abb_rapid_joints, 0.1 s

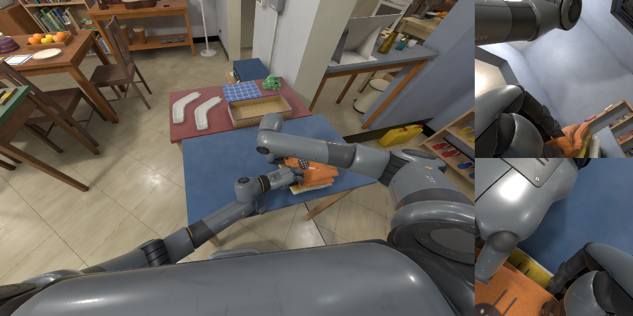R joints 43 54 -64 110 52 -95 -36, 496 -255 79, 12 -80 -59, -8 58 -81, 1, tips 18 40 122, 25 58 125, 6 58 124, -13 52 121. L joints 14 4 -61 73 -39 23 55, 380 -278 80, 11 -80 -59, -16 57 -80, 3, tips 15 -38 123, 24 -56 125, 6 -58 125, -13 -52 122. Torso joints 685. Camera 122 -8 648, 57 -6 -82, -10 -99 0
T_ROB_R: MoveAbsJ [43.2,53.6,-64.1,109.6,51.9,-94.8,-35.8], vmax, fine, tool0;
T_ROB_R: g_MoveTo 1.4;
T_ROB_R: Set_thumb [18.1,40.1,122.0];
T_ROB_R: Set_index [24.5,58.3,124.7];
T_ROB_R: Set_middle [5.6,57.6,124.2];
T_ROB_R: Set_ring [-13.0,51.8,120.8];
T_ROB_L: MoveAbsJ [14.3,3.8,-61.1,73.2,-39.2,22.9,55.4], vmax, fine, tool0;
T_ROB_L: g_MoveTo 2.5;
T_ROB_L: Set_thumb [14.7,-38.0,122.6];
T_ROB_L: Set_index [24.3,-56.5,125.0];
T_ROB_L: Set_middle [5.6,-57.6,124.8];
T_ROB_L: Set_ring [-13.0,-51.9,121.7];
Set_torso [684.5];

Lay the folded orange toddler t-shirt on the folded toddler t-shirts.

T_ROB_R: MoveAbsJ [43.4,52.7,-64.9,109.0,51.0,-95.3,-35.2], vmax, fine, tool0;
T_ROB_R: g_MoveTo 0.0;
T_ROB_R: Set_thumb [18.5,53.6,116.8];
T_ROB_R: Set_index [23.6,46.2,120.0];
T_ROB_R: Set_middle [5.6,52.0,121.7];
T_ROB_R: Set_ring [-13.1,51.7,120.8];
T_ROB_L: MoveAbsJ [13.2,3.2,-60.2,72.2,-38.7,24.8,53.3], vmax, fine, tool0;
T_ROB_L: g_MoveTo 0.0;
T_ROB_L: Set_thumb [19.1,-55.7,115.8];
T_ROB_L: Set_index [23.5,-45.7,120.6];
T_ROB_L: Set_middle [5.6,-50.9,121.7];
T_ROB_L: Set_ring [-13.1,-50.1,121.0];
